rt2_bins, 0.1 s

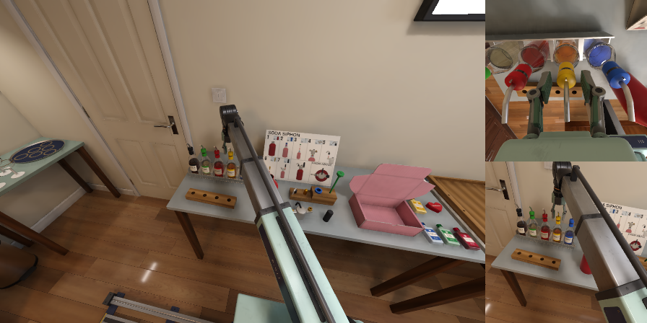R 732 380 211, 0 0 -100, 1 -100 0, 46. Camera 38 185 756, 75 14 -65, 18 -98 0

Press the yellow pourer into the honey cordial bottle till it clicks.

0 128 128 132 128 128 128 133
